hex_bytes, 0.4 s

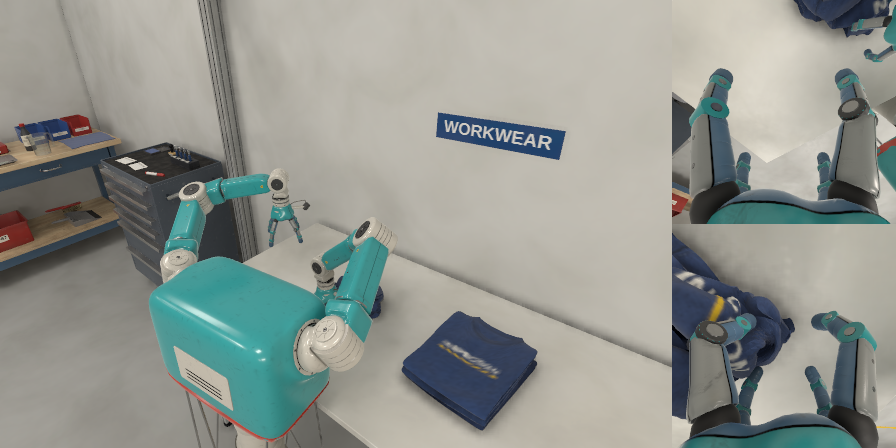R -68 966 1112, 0 100 -1, -99 0 -16, 80, tips 0 -47 123, 46 0 123, 0 46 123, -46 0 123. L -217 747 1298, 0 100 0, 83 0 -56, 126, tips 0 73 123, 73 0 123, 0 -73 123, -73 0 123. Base. Camera 1014, -2 48 88, 100 4 0

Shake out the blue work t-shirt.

7F08008C78007FC7C75D7800800800800800800800800800800800800800800800800800800000800800800800800800800800800800800800800800800
